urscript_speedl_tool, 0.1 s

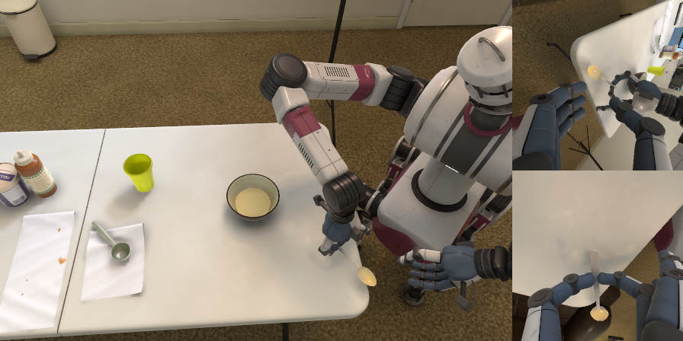R 234 925 460, 12 99 -7, 78 -5 62, 3, tips 0 -13 129, 23 90 139, 0 7 130, -23 90 139. L 373 833 363, -66 71 26, -66 -71 25, 34, tips 0 27 145, 23 -25 147, 0 -25 147, -23 -25 147. Camera 967, 1 79 61, 100 -2 0

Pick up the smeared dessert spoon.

speedl(in_tool([0.000, 0.000, 0.000, 0.00, 0.00, 0.00]), a=5) # right
rq_move(255) # right
set_thumb([0.000, 0.000, 0.000]) # right
set_index([0.000, 0.000, 0.000]) # right
set_middle([0.000, 0.000, 0.000]) # right
set_ring([0.000, 0.000, 0.000]) # right
speedl(in_tool([0.000, 0.000, 0.000, 0.00, 0.00, 0.00]), a=5) # left
rq_move(186) # left
set_thumb([0.000, 0.000, 0.000]) # left
set_index([0.000, 0.000, 0.000]) # left
set_middle([0.000, 0.000, 0.000]) # left
set_ring([0.000, 0.000, 0.000]) # left
